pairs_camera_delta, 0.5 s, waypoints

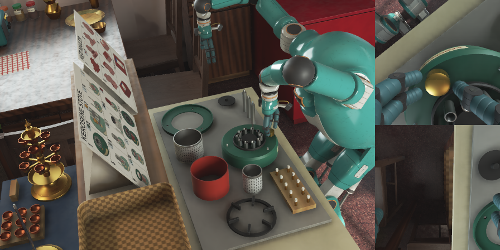R 89 -329 2173, 11 80 60, 26 56 -79, 126, tips 0 -75 146, 12 74 147, -12 74 147. L 321 14 1835, 12 79 60, -43 58 -69, 36, tips 0 27 146, 12 -26 146, -12 -26 147. Base. Camera 1245, -11 -79 -60

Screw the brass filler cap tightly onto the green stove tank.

R: position x=+0 y=+0 z=-1 rotation rx=-0.1 ry=+0.0 rz=+0.0 | L: position x=+1 y=+2 z=+2 rotation rx=-1.2 ry=-8.8 rz=-6.6 grip=+1 thumb thumb_x=+0 thumb_y=-1 thumb_z=+0 index index_x=+0 index_y=+0 index_z=+1 middle middle_x=+0 middle_y=+1 middle_z=+0 | base forward=+0 left=+0 turn_left=+0.0
